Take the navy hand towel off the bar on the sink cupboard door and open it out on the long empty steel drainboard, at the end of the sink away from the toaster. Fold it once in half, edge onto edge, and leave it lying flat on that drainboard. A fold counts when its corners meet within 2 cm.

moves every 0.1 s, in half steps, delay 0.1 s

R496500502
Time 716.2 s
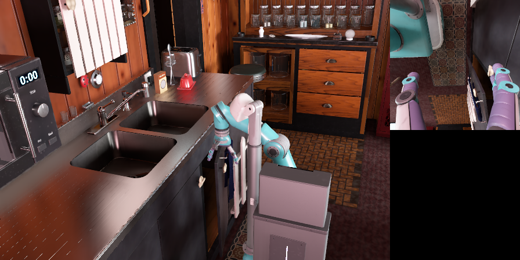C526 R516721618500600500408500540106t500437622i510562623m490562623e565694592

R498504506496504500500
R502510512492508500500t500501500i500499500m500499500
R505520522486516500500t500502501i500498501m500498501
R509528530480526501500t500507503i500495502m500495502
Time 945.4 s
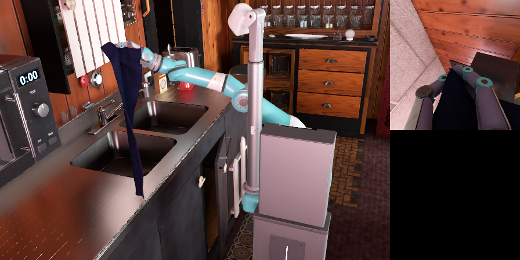C526 R428583589413453488451587510000t500495622i510503623m490507625e533638588

hold
hold
hold
hold
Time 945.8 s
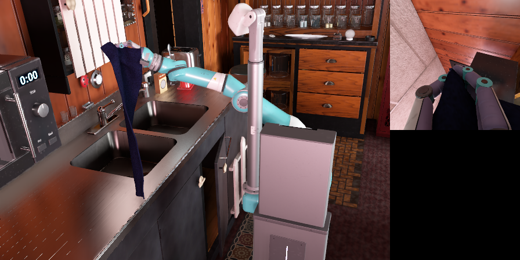C526 R428583589413453488451587510000t500495622i510503623m490507625e533638588

hold
hold
hold
hold
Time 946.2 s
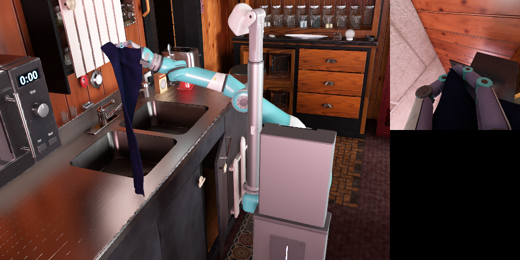C526 R428583589413453488451587510000t500495622i510503623m490507625e533638588

hold
hold
hold
hold
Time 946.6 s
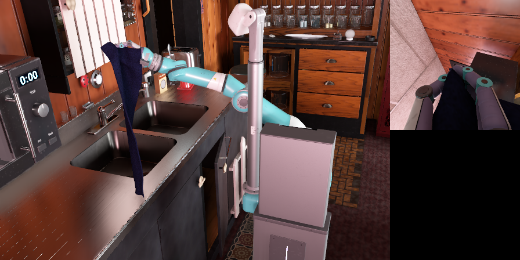C526 R428583589413453488451587510000t500495622i510503623m490507625e533638588

hold
hold
hold
hold
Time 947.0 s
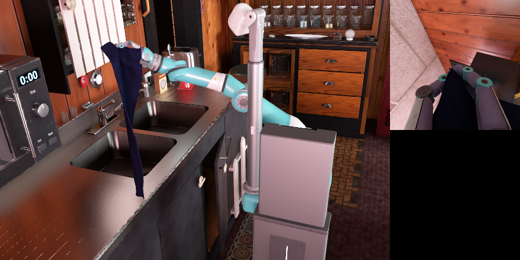C526 R428583589413453488451587510000t500495622i510503623m490507625e533638588

hold
hold
hold
hold
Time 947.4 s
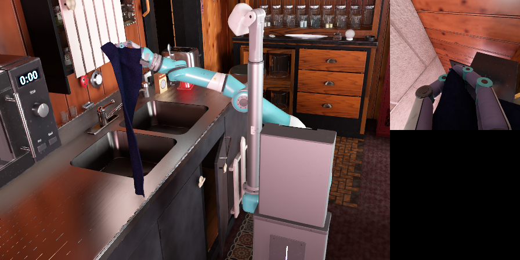C526 R428583589413453488451587510000t500495622i510503623m490507625e533638588

R484494506502500500500
R484494506504502500500
R484492506504502500500
R486492504506502500500
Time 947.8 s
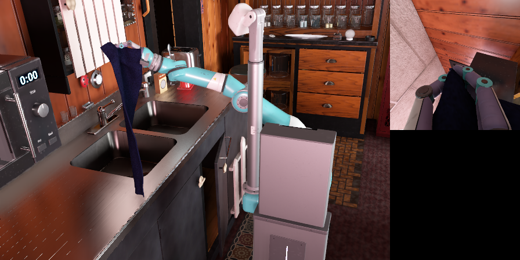C526 R428583589413453488451587512000t500495622i510503623m490507625e532638588

R486492504508504502500
R484492504510506502500
R484494504512506502500
R484494504516508502500
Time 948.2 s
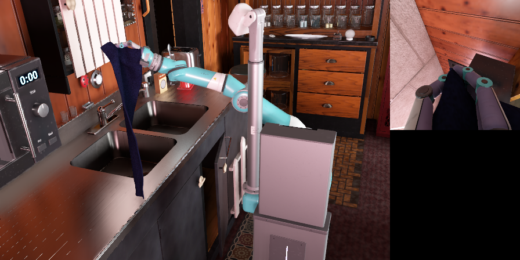C526 R428583589413452488451585519000t500495622i510503623m490507625e532638588

R486492506518510502500
R484492504518510502500
R484492504520510503500
R484492504524512503500
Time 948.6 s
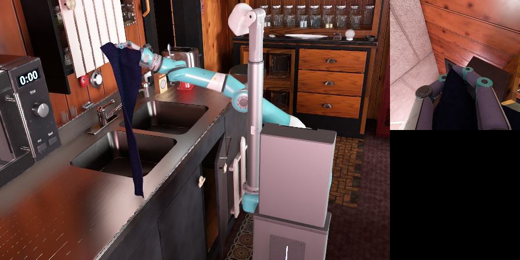C526 R428583589413452488451580534000t500495622i510504624m490507624e532638588

R486492506526514503500
R486492504528514505500
R484492504528514505500
R484494504528516505500
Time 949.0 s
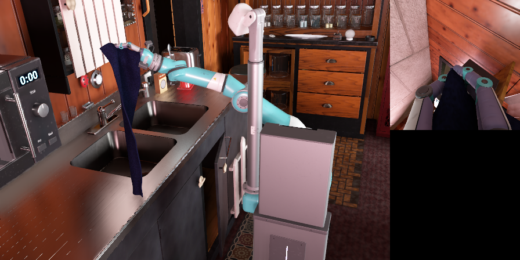C526 R428583588413452488453571553000t500495622i510504624m490507624e532638588

R484492506528516505500
R486492504530514505500
R484492504530514503500
R484492504528516503500
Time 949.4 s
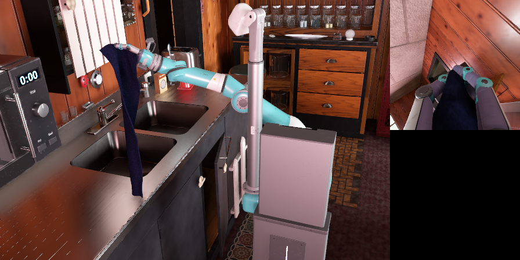C526 R428583588414451487458556572000t500495622i510504624m490506624e532639588

R484492504528516505500
R484492504530516505500
R484492506530516505500
R484492506528514505500
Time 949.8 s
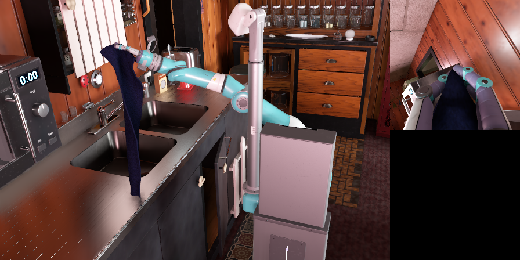C526 R428582588414451487466538586000t500495622i510504624m490506624e532639588

R484492504528514505500
R484494504528516505500
R484494504528516505500
R484492504528514503500
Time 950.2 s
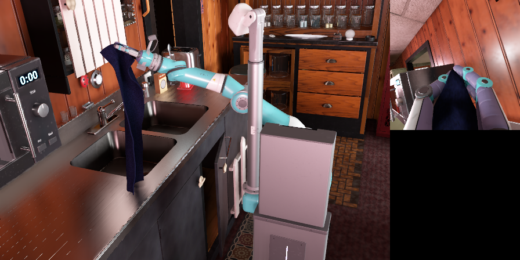C526 R428583588414451487475518595000t500495622i510504624m490506624e532639588

R484492506528514503500
R484492506526514503500
R484492504522512505500
R484492504520510503500
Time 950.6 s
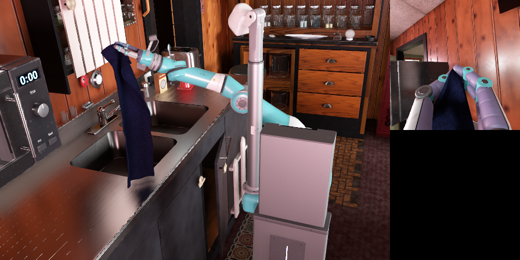C526 R428582588414451486485498599000t500495622i510504624m490506624e532639588

R484492504518510502500
R484492506516508502500
R484492504514506502500
R482494504512506502500
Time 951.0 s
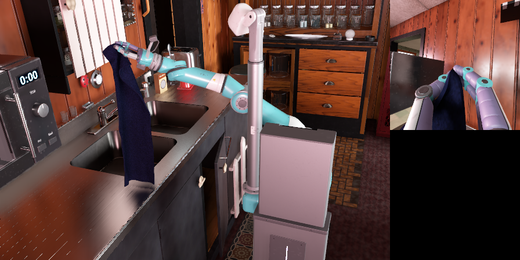C526 R428582588414451486492486599000t500495622i510504624m490506624e531639588

R482492504510506500500
R484492504508504500500
hold
R484492506504502500500
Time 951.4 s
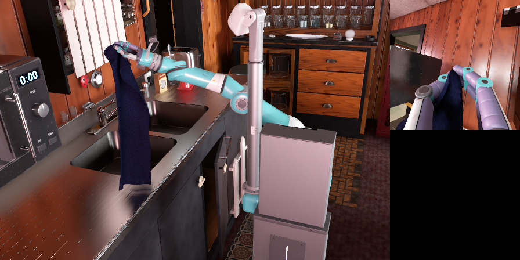C526 R428582588414451485495479598000t500495622i510504624m490506624e531639588

hold
hold
hold
hold
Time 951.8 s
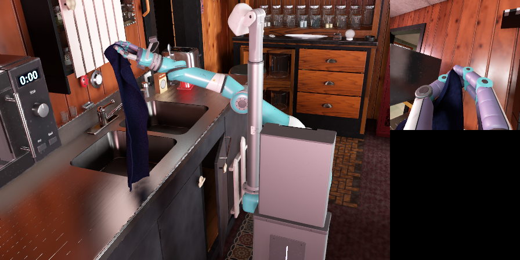C526 R428582588414451485496478597000t500495622i510504624m490506624e531639588

hold
hold
R482490504
hold
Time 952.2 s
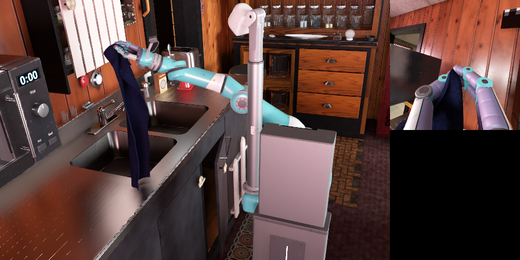C526 R428582588414451485496478597000t500495622i510504624m490506624e531640588

hold
hold
hold
hold
